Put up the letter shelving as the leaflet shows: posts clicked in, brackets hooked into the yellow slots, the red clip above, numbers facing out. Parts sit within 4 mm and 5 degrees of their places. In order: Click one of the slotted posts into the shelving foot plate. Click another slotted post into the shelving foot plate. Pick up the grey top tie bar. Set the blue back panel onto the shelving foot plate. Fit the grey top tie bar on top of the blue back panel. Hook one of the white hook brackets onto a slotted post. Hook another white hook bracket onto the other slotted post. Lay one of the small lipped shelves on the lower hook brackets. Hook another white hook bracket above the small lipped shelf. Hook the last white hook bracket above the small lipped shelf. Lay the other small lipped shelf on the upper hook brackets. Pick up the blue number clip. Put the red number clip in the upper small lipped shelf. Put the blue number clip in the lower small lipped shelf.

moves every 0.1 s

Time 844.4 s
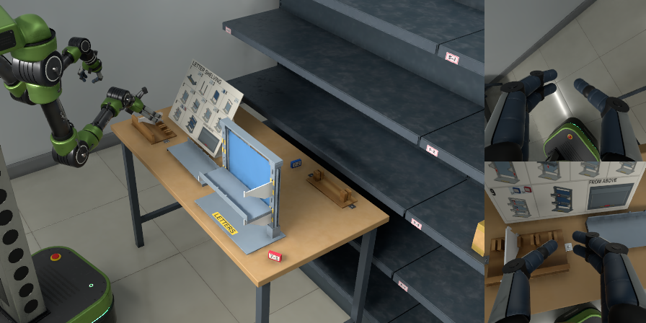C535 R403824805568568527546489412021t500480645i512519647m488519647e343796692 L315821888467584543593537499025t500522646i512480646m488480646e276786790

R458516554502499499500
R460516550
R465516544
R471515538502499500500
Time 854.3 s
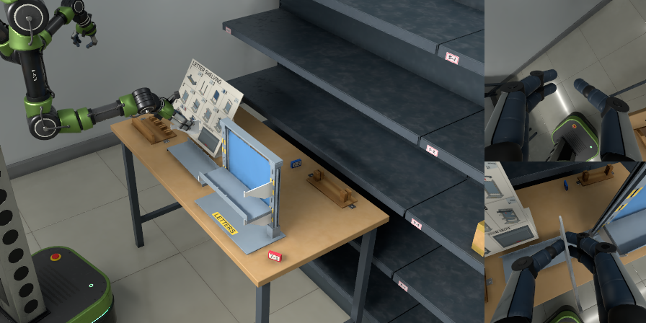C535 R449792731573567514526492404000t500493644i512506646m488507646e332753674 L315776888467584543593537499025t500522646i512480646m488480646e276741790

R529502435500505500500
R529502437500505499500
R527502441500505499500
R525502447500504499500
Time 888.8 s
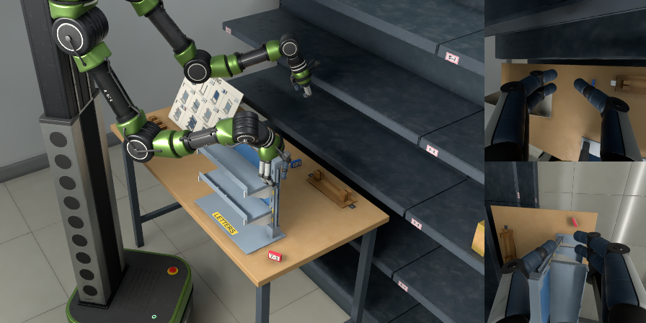C535 R526771616522598496427514433026t500478645i512521647m488521647e423745630 L557771761513583554549542424025t500522646i512480646m488480646e457739748

R499525500e501524500 L499525500e502524500
R499532500e500527500 L499532500e501527500
R499533500e500528500 L499532500e500528500
R498531500e501528500 L499531500e501528500
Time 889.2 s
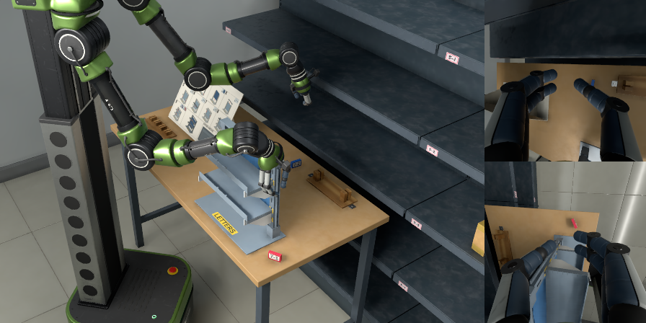C535 R526780615521598496427513433026t500478645i512521647m488521647e422754630 L557781761513583554549542424025t500522646i512480646m488480646e457747748

R498528500e501528500 L499528500e501528500
R498527500e502528500 L498527500e502528500
R499527500e502528500 L498527500e502528500
R499528500e502528500 L499528500e502528500
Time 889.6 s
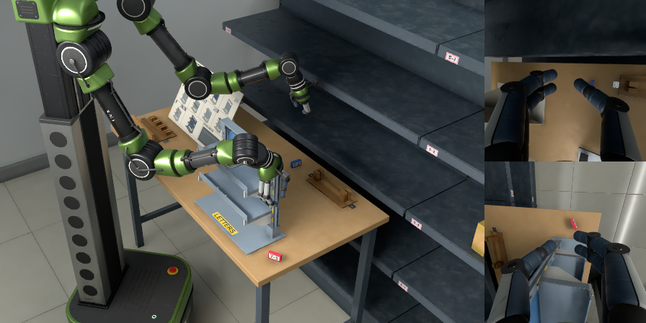C535 R526789615522598496427514433026t500478645i512521647m488521647e422763630 L557790761513583554549542424025t500522646i512480646m488480646e457757748

R499528500e502528500 L499528500e502528500
R499528500e502528500 L499528500e502528500
R499528500e502528500 L499528500e501528500
R499529500e502528500 L499528500e501528500
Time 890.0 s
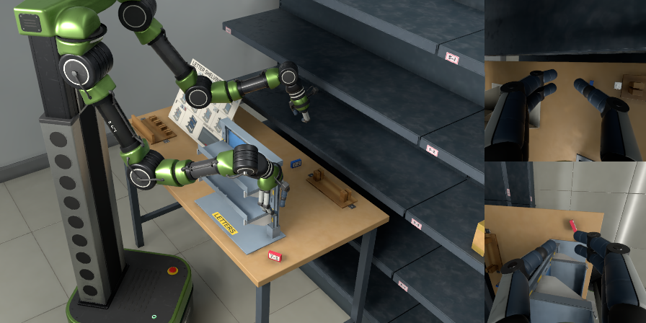C535 R526799615522598496427513433026t500478645i512521647m488521647e422772630 L557799761513583554549542424025t500522646i512480646m488480646e457766748

R499528500e502528500 L499528500e502528500
R499528500e502528500 L499528500e502528500
R499527500e502528500 L499528500e502528500
R499525500e502528500 L499525500e502527500
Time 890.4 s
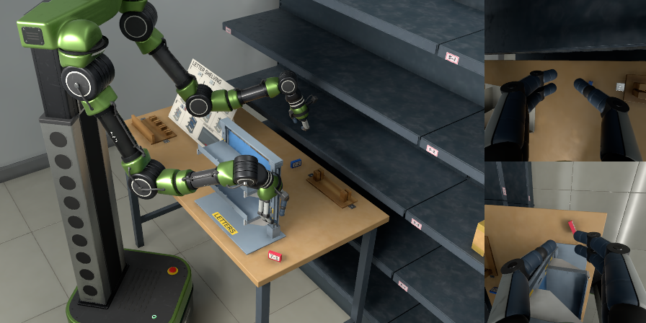C535 R526808615522598496427513433026t500478645i512521647m488521647e422782630 L557809761513583554549542424025t500522646i512480646m488480646e457775748

R499521500e503527499 L499521500e503526500
R499514500e503519499 L499514500e503519500
hold
hold
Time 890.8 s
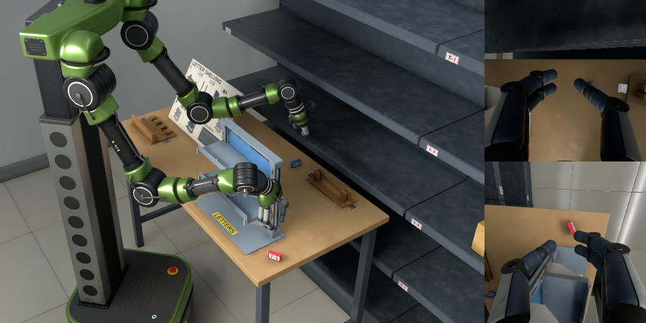C535 R526814615522598496427514433026t500478645i512521647m488521647e423789630 L557814761513583554549542424025t500522646i512480646m488480646e458782748

hold
hold
Lt500485498i500486500m500486500
Lt500477492i500483501m500483501
Lt500476490i500482501m500483501
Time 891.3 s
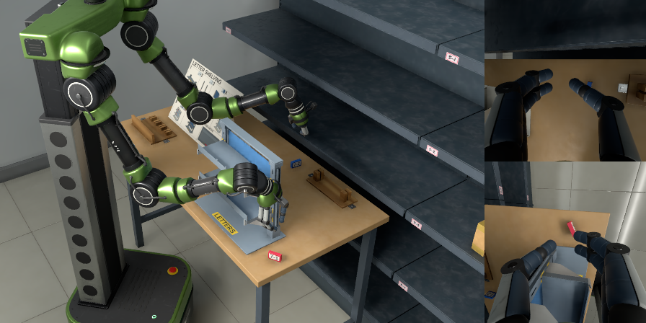C535 R526814615522598496427514433026t500478645i512521647m488521647e423789630 L557814761513583554549542424023t500514645i512474647m488474647e458782748

Lt500478489i500483500m500483500
Li500487499m500487499
Li500492499
hold
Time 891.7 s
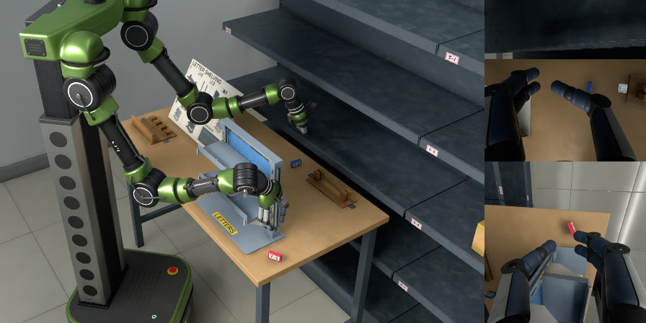C535 R526814615522598496427514433026t500478645i512521647m488521647e423789630 L557814761513583554549542424018t500488633i512454647m488454647e458782748

hold
Lt500499499
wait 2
L499507497501499501500
L500516493501498502500
L501529487502496503500
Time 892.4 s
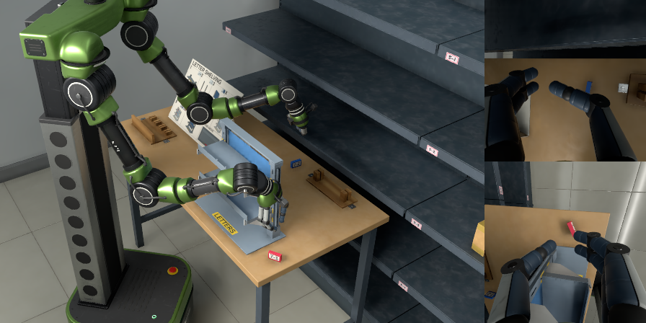C535 R526814615522598496427514433026t500478645i512521647m488521647e423789630 L557816761512583554549542424018t500487632i512453647m488452646e458782748

L502538483502495503500
L502546479503493504500
L502550478503493504500
L501548479503494504500
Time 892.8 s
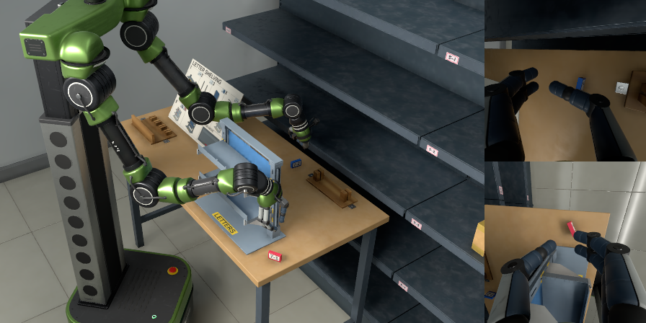C535 R526814615522598496427513433026t500478645i512521647m488521647e423789630 L558828755505582557552547429018t500487632i512453647m488452646e461780744

L500544482502495503500
L499535487502496502500
L498528492
L498517496
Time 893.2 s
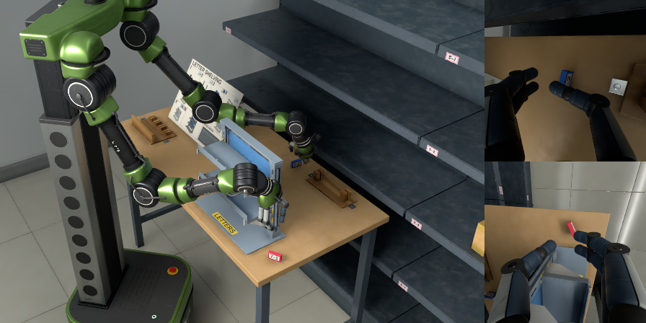C535 R526814615522598496427514433026t500478645i512521647m488521647e423789630 L558843750498580560555551434018t500487632i512453647m488452646e465777741

hold
hold
L499500500
hold
hold
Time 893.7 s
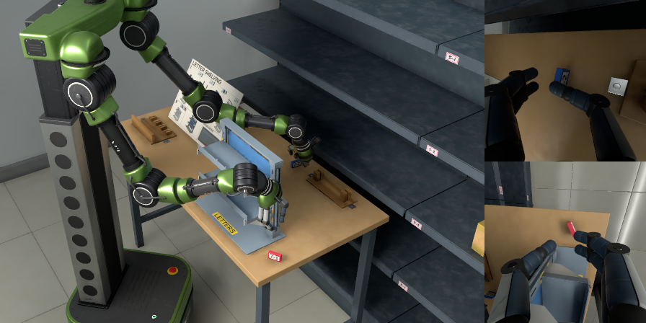C535 R526814615522598496427514433026t500478645i512521647m488521647e423789630 L558845749498580560555551434018t500487632i512453647m488452646e465777741

L499507501
L498514501
L498519502
L498519502
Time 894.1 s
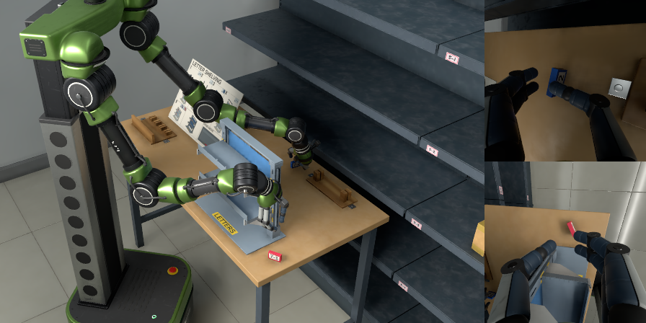C535 R526814615522598496427514433026t500478645i512521647m488521647e423789630 L558850749498580560555551434018t500487632i512453647m488452646e466776741

L498516502499500500500
L498513501
hold
L498503500500500500500
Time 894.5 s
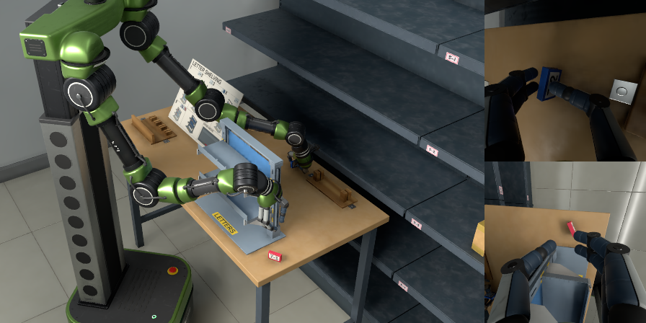C535 R526814615522598496427514433026t500478645i512521647m488521647e423789630 L557854750497581559554551433018t500487632i512453647m488452646e467775741

hold
hold
hold
Li500518500m500518500
Li500517500m500517500
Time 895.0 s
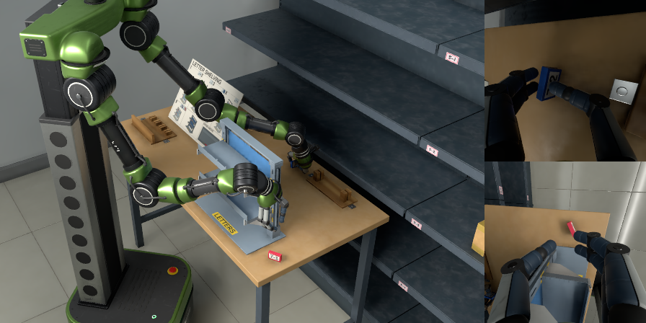C535 R526814615522598496427514433026t500478645i512521647m488521647e423789630 L557854750497580559555551433014t500487632i512456647m488456647e467775741

Li500516500m500516500
Li500514500m500514500
Li500515500m500514500
Lt500498499i500515499m500515499
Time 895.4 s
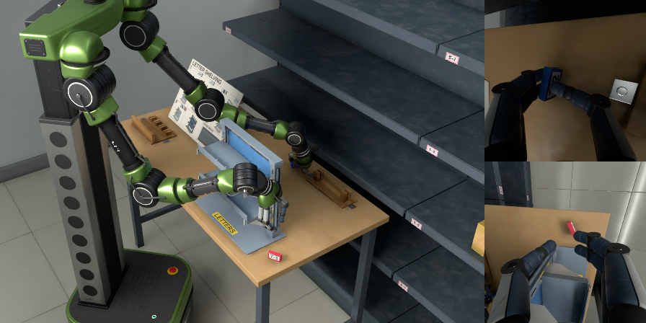C535 R526814615522598496427514433026t500478645i512521647m488521647e423789630 L557854750497580560555551434004t500489633i512468648m488468648e467775741

Lt500496498i500513498
Lt500493497
Lt500491495
L499502501t500489493
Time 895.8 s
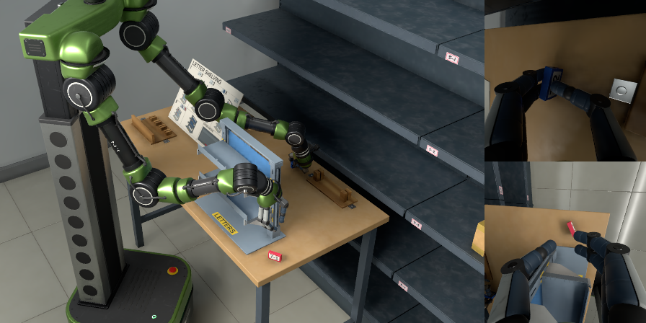C535 R526814615522598496427514433026t500478645i512521647m488521647e423789630 L557853750497580560555551434003t500489634i512469649m488468649e467775741

hold
hold
hold
L498497501
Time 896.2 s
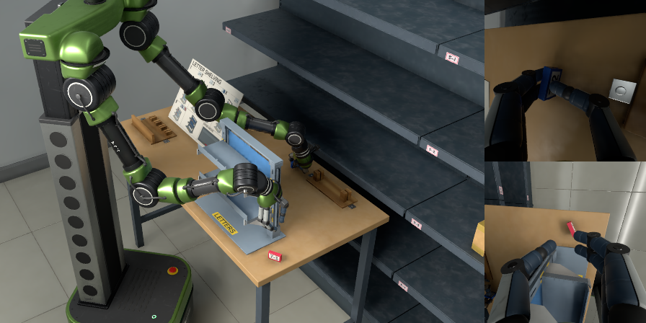C535 R526814615522598496427514433026t500478645i512521647m488521647e423789630 L558854750497580560555551434003t500488633i512468649m488468649e467775741

L498492501
L499483501
L499475501
L499472500
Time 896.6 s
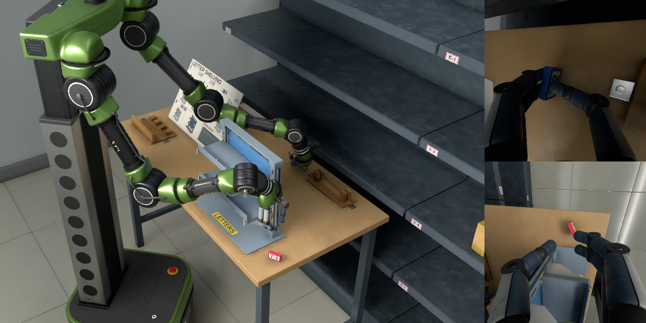C535 R526814615522598496427513433026t500478645i512521647m488521647e423789630 L558850750497581559555551433003t500488634i512468649m488468649e466776741

L499473500
L499480500
hold
hold
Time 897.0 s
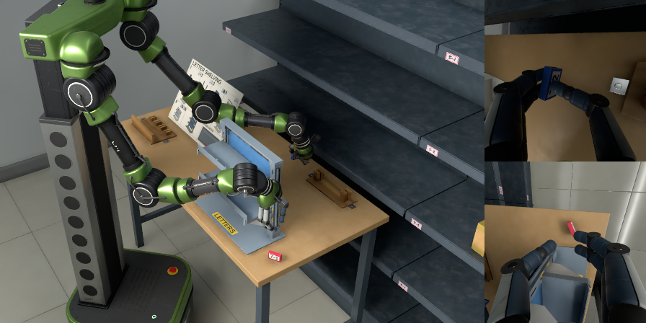C535 R526814615522598496427514433026t500478645i512521647m488521647e423789630 L557843750498581559555551433003t500488634i512468649m488468649e464777742

hold
hold
R499504501499498501500 L500494505501503500500
R499510501499496503500 L501489511501506500500
R500518501499493505500 L502482520501510500500
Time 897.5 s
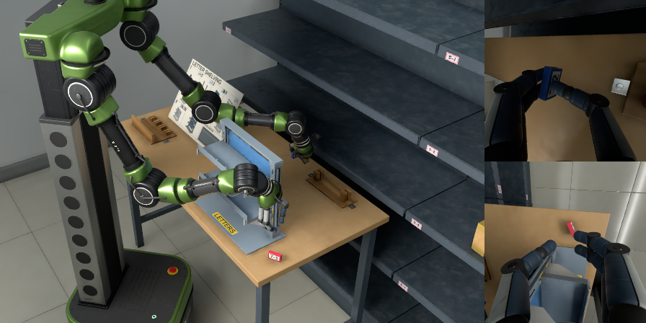C535 R526815615520598496428512431026t500478645i512521647m488521647e423789630 L558842751499580560553551432003t500488634i512468649m488468649e464778742

R500524501499491507500 L503476527502513500500
R500531502498489509500 L504470533502517499500
R500535502498487510500 L504465537503519499500
R500536503498486511500 L503464539503520499500
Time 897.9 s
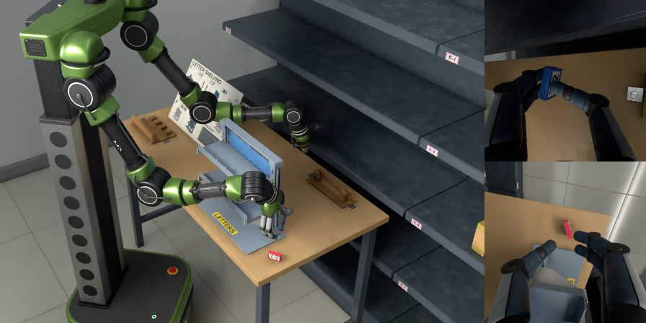C535 R526824616512599496436505424026t500478645i512521647m488521647e427787629 L559833760510579561541552425003t500488634i512468649m488468649e460781746

R500535503498486510500 L503465538503519499500
R500530502498488509500 L502469533503517500500
R499526502499490508500 L502473529503515500500
R499521501499491506500 L502477523502512500500
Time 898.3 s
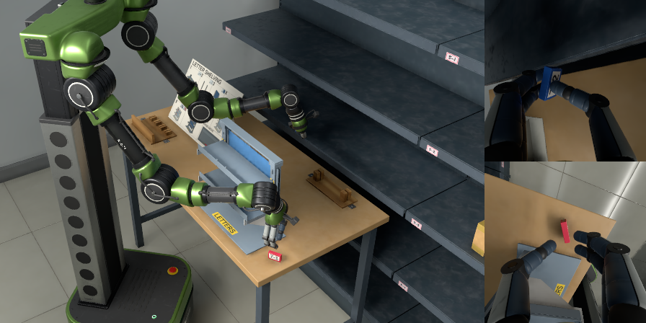C535 R526835617502600495447497415026t500478645i512521647m488521647e433783628 L561823772522577560526555420003t500488634i512468649m488468649e458782751

R499516501499493505500 L501482518502509499500
R499510501 L500488512501506499500
L499494506501503500500
R499501500
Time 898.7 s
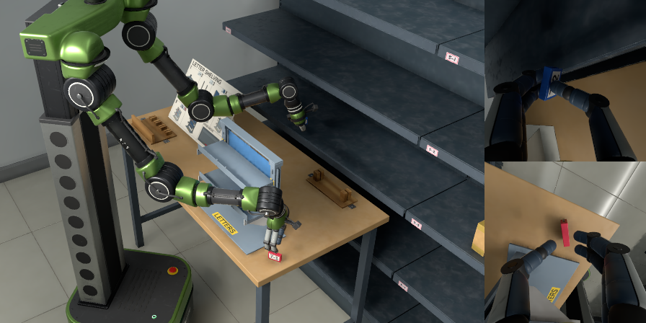C535 R526839617497600495453494412026t500478645i512521647m488521647e436782628 L562819776528576559519555419003t500488634i512468649m488468649e458782753

hold
hold
hold
R498508499501499500500
R498516499501498500500
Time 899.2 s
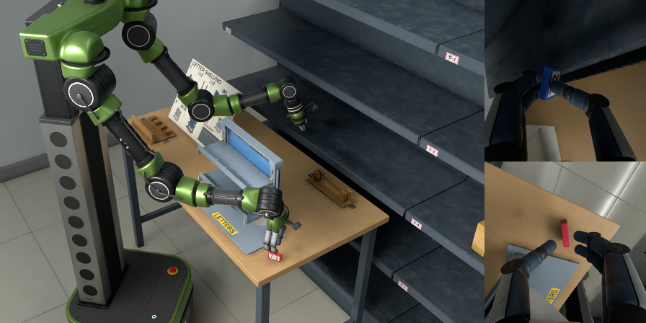C535 R526841617497600495453494412026t500478645i512521647m488521647e436782628 L562818776528576559519556419003t500488634i512468649m488468649e458782753

R498523498
R499523498
R498520499
R498515499
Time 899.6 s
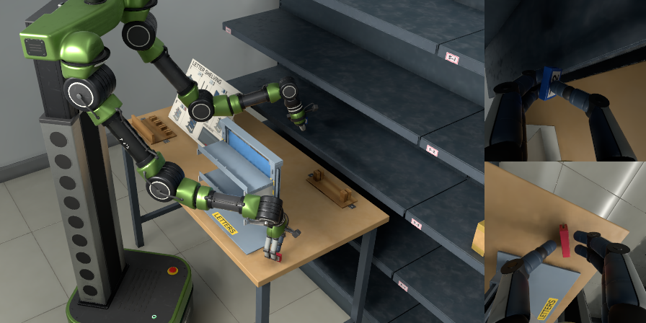C535 R526847616497600495454495411026t500478645i512521647m488521647e437781627 L562819776528576559519556419003t500488634i512468649m488468649e458782753

R498509500
hold
hold
hold
Rt500504500i500496500m500496500
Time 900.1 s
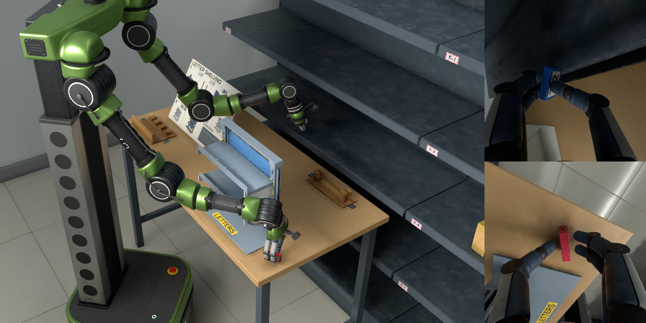C535 R526850616497600495454495411026t500478645i512521647m488521647e437781627 L562818776528576559519556419003t500488634i512468649m488468649e458782753

Rt500505500i500495500m500495500
Rt500505500i500495500
Rt500505500i500495500m500495500
Rt500505500i500495500m500495500
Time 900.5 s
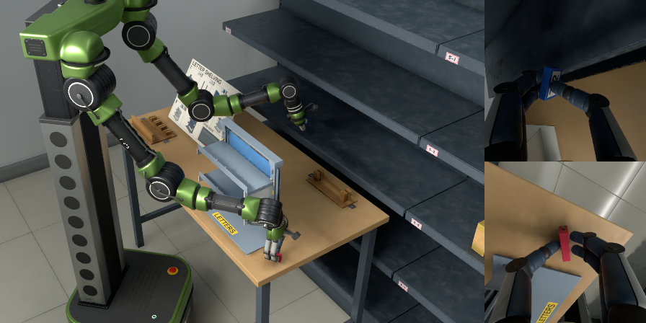C535 R526850616497600495454495411013t500484645i512515647m488515647e437781627 L562819776528576559519556419003t500488634i512468649m488468649e458782753

Rt500505500i500495500m500495500
Rt500505500i500495500m500495500
Rt500501499i500499499m500499499
Rt500511495i500491496m500491496
Rt500521488i500483492m500483492
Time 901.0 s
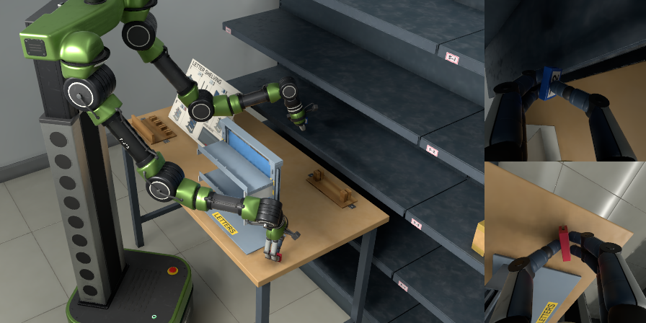C535 R526850616497600495454495411008t500487645i512512647m488512646e437781627 L562818776528576559519556419003t500488634i512468649m488468649e458782753

Rt500528484i500478489m500478490
R499495500t500526485m500479490
R499489500i500478489
R499480500
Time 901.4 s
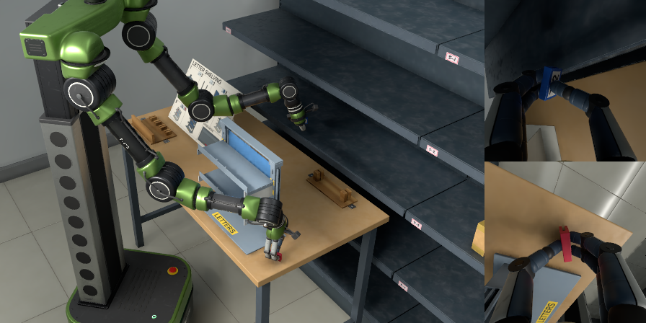C535 R526849616497600495454495411005t500489644i512512646m488512646e436781627 L562819776528576559519556419003t500488634i512468649m488468649e458782753

R499472499
R500463497501502499500
R501456494502504499500
R501452491502507498500
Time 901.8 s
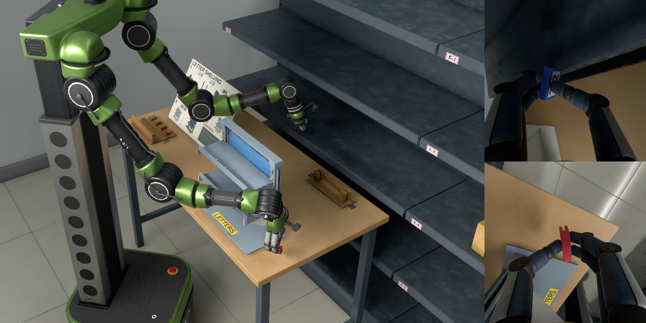C535 R526839616498600496453496412005t500489644i512512646m488512646e436782627 L562819776528576559519556419003t500488634i512468649m488468649e458782753

R502452489502509498500
R501456489502509498500
R501461489502508498500
R501468491502507499500
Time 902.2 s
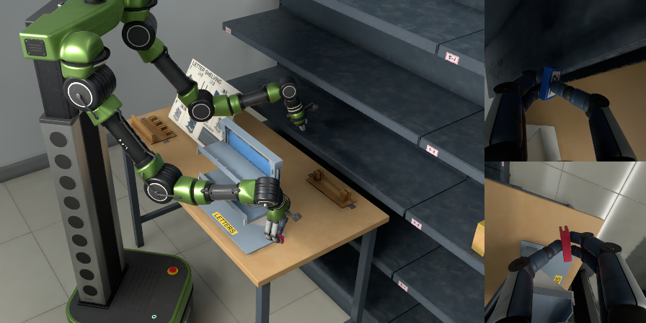C535 R527824612500600498444499417005t500489644i512512646m488512646e436781625 L562818776528576559519556419003t500488634i512468649m488468649e458782753

R501475493502506499500
R500484496
hold
R499496499
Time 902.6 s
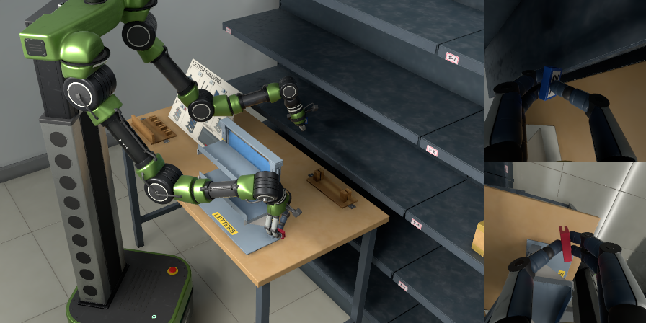C535 R527818611501600500440501420005t500489644i512512646m488512646e436781624 L562819776528576559519556419003t500488634i512468649m488468649e458782753

hold
Rt500524487i500477489m500478489
hold
B498499500
B490496500
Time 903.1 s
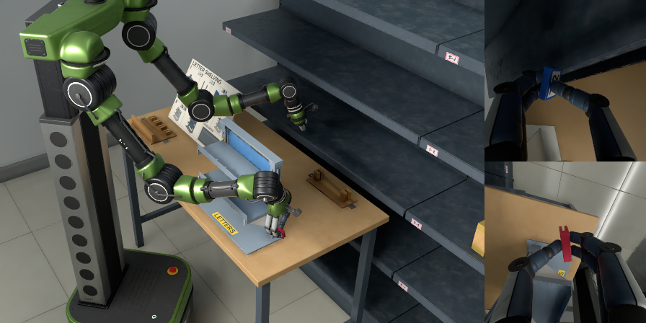C535 R527818610501600500440501420005t500489644i512511646m488512646e436780624 L562819776528576559519556419003t500488634i512468649m488468649e458782753

B479491500
B468485500
B459481500
B450477499
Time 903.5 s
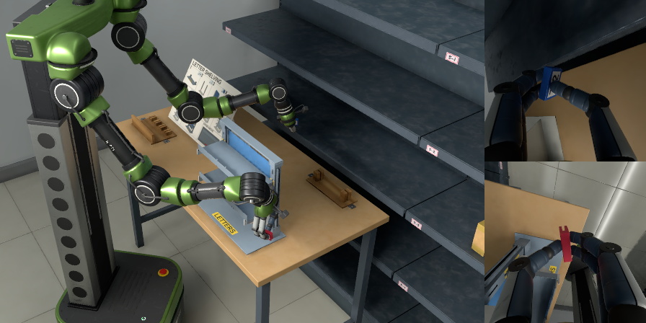C535 R514818608501600500440500420005t500489644i512511646m488512646e423781621 L549819774527576559519556419003t500488634i512468649m488468649e444783750

B444475499
B441473500
B440473500
B441473500
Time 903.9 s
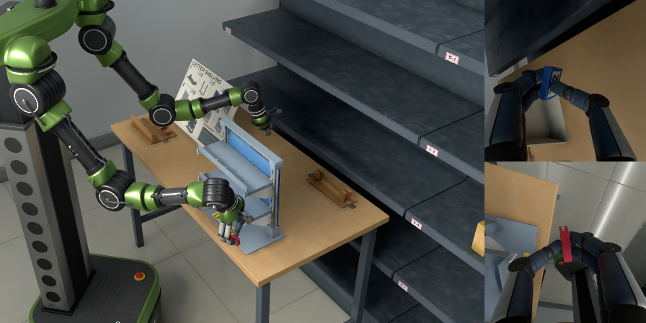C535 R488818601501600500440501420005t500489644i512511646m488512646e396781615 L522818767528576559519556419003t500488634i512468649m488468649e418782744

B443474500
B448476500
B454479499
B463483499
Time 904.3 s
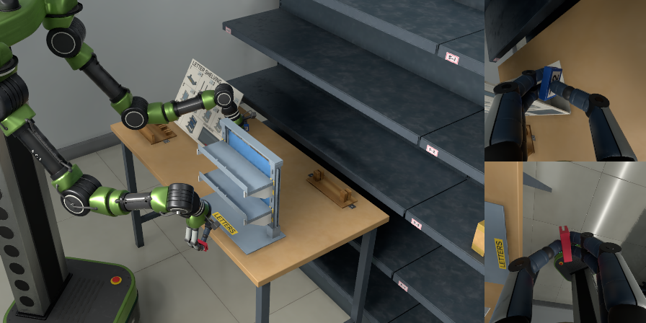C535 R463817595501600500440501420005t500489644i512511646m488512646e373780609 L498818761528576559519556419003t500488634i512468649m488468649e395782738

B472487500
B484493500
B494497500
hold
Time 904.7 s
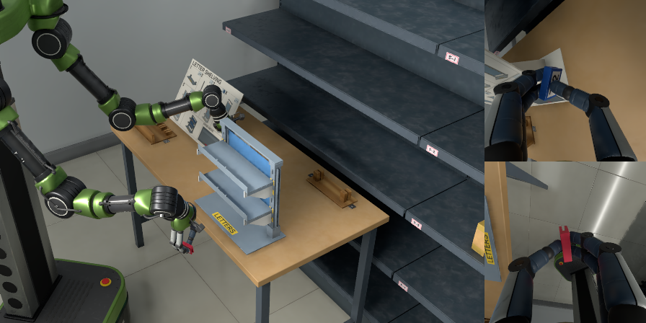C535 R455817592501600500440501420005t500489644i512511646m488512646e364780607 L489818758528576559519556419003t500488634i512468649m488468649e386782736

hold
hold
hold
hold
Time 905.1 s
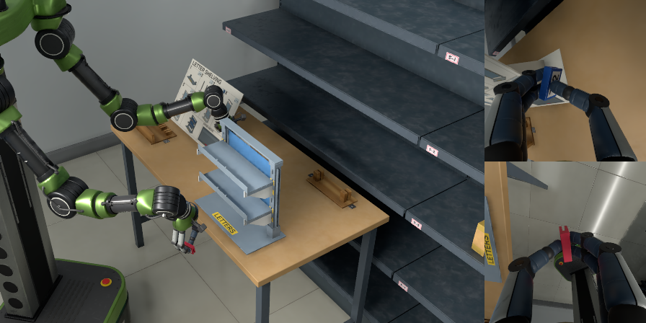C535 R456818593501600500440501420005t500489644i512511646m488512646e364781607 L490819759528576559519556419003t500488634i512468649m488468649e386782736

hold
hold
hold
hold
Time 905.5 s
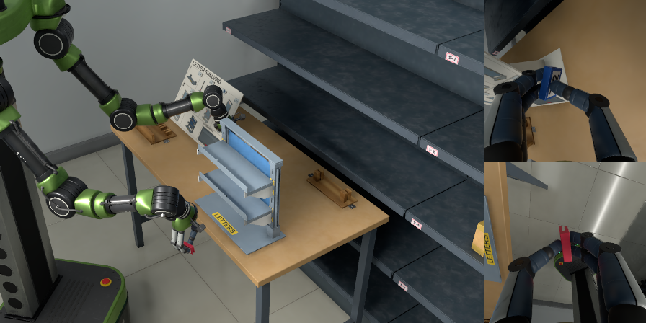C535 R455818593501600500440501420005t500489644i512511646m488512646e364780607 L490819759528576559519556419003t500488634i512468649m488468649e386782736

hold
hold
hold
R501495507500501500500
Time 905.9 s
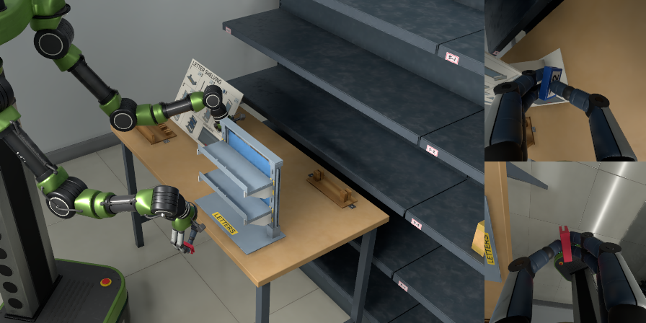C535 R455818593501600500440501420005t500489644i512511646m488512646e364781607 L490818759528576559519556419003t500488634i512468649m488468649e386782736

R504490514500502500500
R507482525500504500500
R509476534501505499500t500523488i500477488
R511470543501507499500
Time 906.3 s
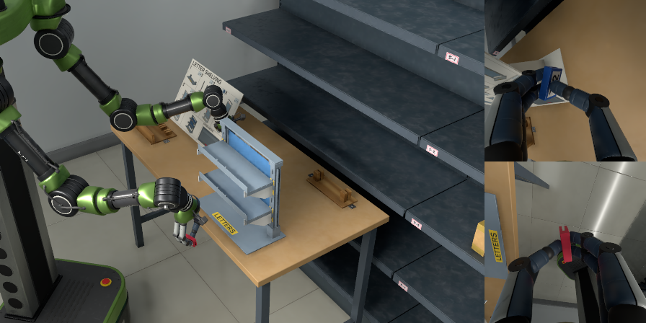C535 R457815598501600500438501422005t500489644i512511646m488512646e365780609 L490819759528576559519556419003t500488634i512468649m488468649e386782736

R513466549501508499500
R514463553501509499500
R515461555501509499500
R514461556501509499500
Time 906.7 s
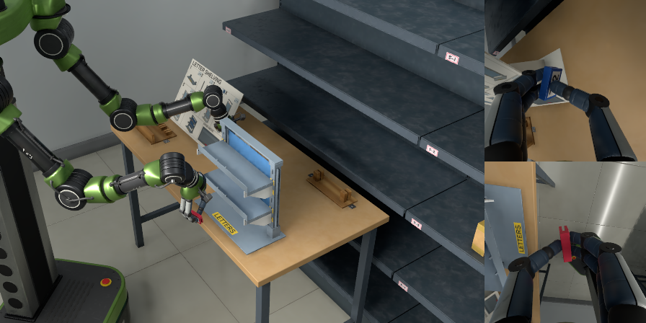C535 R462804613502600501431502427005t500489644i512511646m488512646e369779616 L490818759528576559519556419003t500488634i512468649m488468649e386782736

R514460556501509499500
R514461557501509499500
R514460556502509498500
R513461556502509498500
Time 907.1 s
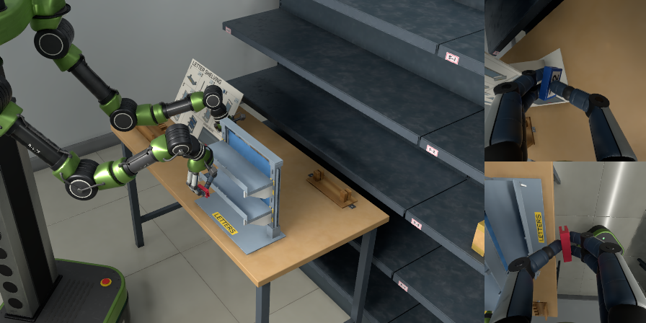C535 R467790633503600502423503436005t500489644i512511646m488512646e375774623 L490819759528576559519556419003t500488634i512468649m488468649e386782736

R512462554502509498500
R511466551501508499500
R512471546501507499500
R515482537
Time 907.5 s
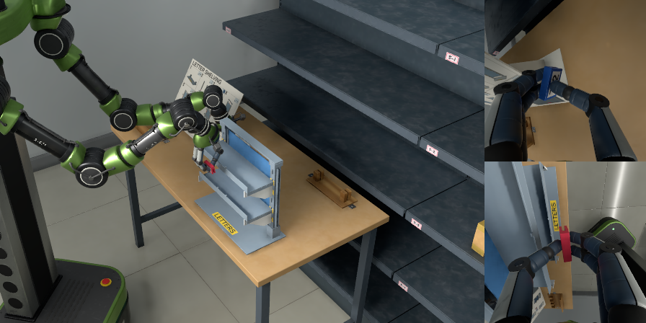C535 R471780648505600503418505442005t500489644i512511646m488512646e381769632 L490819759528576559519556419003t500488634i512468649m488468649e386782736

R518494529501503499500
R518502520
R515504513
R509503507500500499500
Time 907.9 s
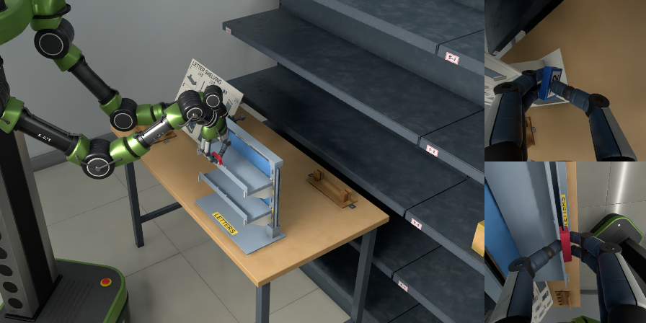C535 R478778658505600503416506445005t500489644i512511646m488512646e384764636 L490819759528576559519556419003t500488634i512468649m488468649e386782736

hold
R500500501
hold
hold
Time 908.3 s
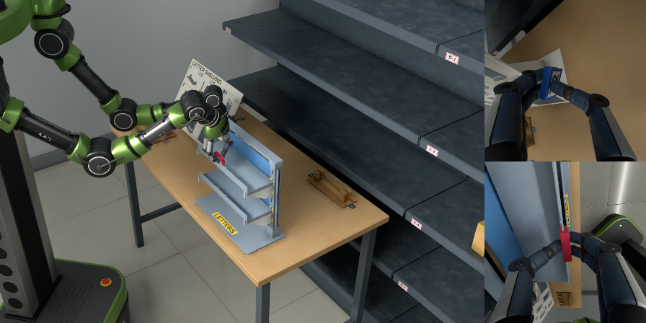C535 R479779659506600503417506445005t500489644i512511646m488512646e385763636 L490819759528576559519556419003t500488634i512468649m488468649e386782736

hold
R500502499
R500505499501501500500
R500508499500501500500m500477488
R499509498500500501500
